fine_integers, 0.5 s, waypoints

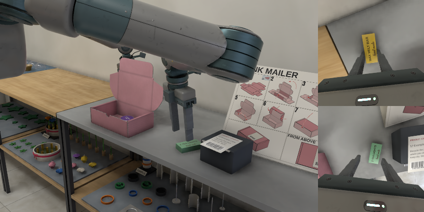R 537 -295 60, 13 -4 -99, -35 -94 -1, 76. L 782 202 16, 14 -2 -99, -16 -99 -1, 41. Base. Camera -244 -877 492, 71 62 -33, 66 -75 1
53702,-29499,5972,30640,-5619,2167,7568,78156,20189,1626,31186,-2581,2208,4147,0,0,0

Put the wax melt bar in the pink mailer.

53635,-30629,5572,30566,-5810,2219,7568,78233,20290,1596,31192,-2581,2214,3902,23,48,2
